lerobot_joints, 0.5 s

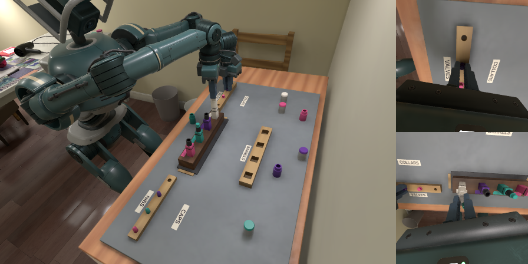R joints 112 -7 -99 63 -66 90 53, 459 103 158, 1 0 -100, 28 -96 0, 10. L joints 90 66 -89 108 90 -92 -58, 431 317 48, 0 0 -100, 98 -18 0, 10. Torso joints 292. Base. Camera 752 -512 604, -39 63 -67, 89 43 -11
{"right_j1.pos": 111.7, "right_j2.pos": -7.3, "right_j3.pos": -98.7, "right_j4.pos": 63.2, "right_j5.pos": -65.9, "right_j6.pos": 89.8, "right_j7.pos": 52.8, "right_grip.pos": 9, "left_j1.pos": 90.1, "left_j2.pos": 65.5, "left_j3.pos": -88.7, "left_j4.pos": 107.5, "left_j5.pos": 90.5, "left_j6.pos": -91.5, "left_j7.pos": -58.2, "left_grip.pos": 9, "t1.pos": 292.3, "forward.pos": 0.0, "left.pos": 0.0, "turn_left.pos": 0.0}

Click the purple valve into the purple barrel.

{"right_j1.pos": 113.3, "right_j2.pos": -8.0, "right_j3.pos": -99.2, "right_j4.pos": 61.5, "right_j5.pos": -63.9, "right_j6.pos": 91.1, "right_j7.pos": 51.6, "right_grip.pos": 0, "left_j1.pos": 93.2, "left_j2.pos": 65.3, "left_j3.pos": -86.3, "left_j4.pos": 107.1, "left_j5.pos": 93.3, "left_j6.pos": -96.2, "left_j7.pos": -58.2, "left_grip.pos": 0, "t1.pos": 291.0, "forward.pos": -0.1, "left.pos": 0.1, "turn_left.pos": 0.0}
